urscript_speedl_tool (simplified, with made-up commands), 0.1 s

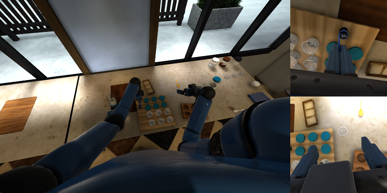R 294 634 464, -18 75 64, 96 0 26, 94. L -46 787 457, 10 99 -9, -19 11 97, 6. Base. Head -10 57. Camera 922, 0 84 54, 100 0 0

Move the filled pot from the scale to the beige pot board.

right: speedl(in_tool([0.000, 0.000, 0.000, 0.00, 0.00, 0.00]), a=5)
right: rq_move(0)
left: speedl(in_tool([0.007, 0.005, 0.039, 0.00, 0.00, 0.00]), a=5)
left: rq_move(255)
set_base([0.000, 0.000, 0.00])
set_head([0.00, 0.00])
